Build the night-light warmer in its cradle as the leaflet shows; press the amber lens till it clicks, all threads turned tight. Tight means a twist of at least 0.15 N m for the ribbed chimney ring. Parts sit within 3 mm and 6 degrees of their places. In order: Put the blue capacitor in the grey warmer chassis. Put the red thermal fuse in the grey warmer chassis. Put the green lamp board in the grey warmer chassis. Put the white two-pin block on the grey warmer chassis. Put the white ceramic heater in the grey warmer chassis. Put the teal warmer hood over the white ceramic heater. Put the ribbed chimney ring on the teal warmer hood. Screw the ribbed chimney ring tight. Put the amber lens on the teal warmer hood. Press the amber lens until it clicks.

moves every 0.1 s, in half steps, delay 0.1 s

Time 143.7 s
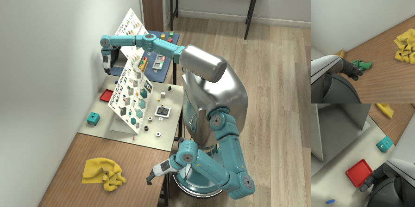C550 R403813593504595530474530408022t515521624i515573625m506544574e474764601 L491771375500600500597500526096t515512623i521394624m504394625e569765361

R502534518483534497500
R502534516482534499500
R502534516482534499500
R502534516482536499500
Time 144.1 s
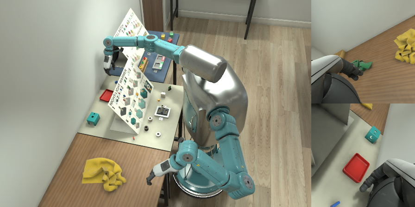C550 R403821596511598516452520415022t515521624i515573625m506544574e476768603 L491771375500600500597500526096t515512623i521394624m504394625e569765361

R502536513482536499500
R502534510482534499500
R503534508480534500500e524510521
R501534507482534502500
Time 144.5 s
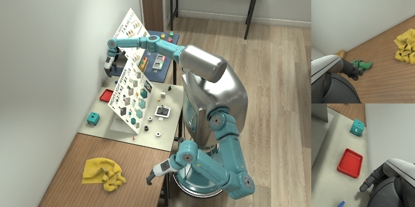C550 R404827598514599501434511426022t515521624i515573625m506544574e480772606 L491771375500600500597500526096t515512623i521394624m504394625e569765361

R503532508484530502500
R501526504484524502500
R501516501490516502500
hold
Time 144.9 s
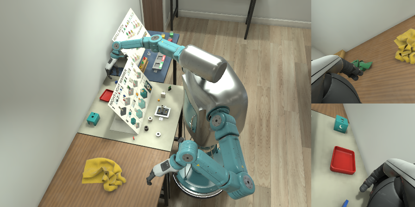C550 R404834599512598484417501444022t515521624i515573625m506544574e485774610 L491771375500600500597500526096t515512623i521394624m504394625e569765361

hold
hold
R501516496500486500500
R504532493500476500500
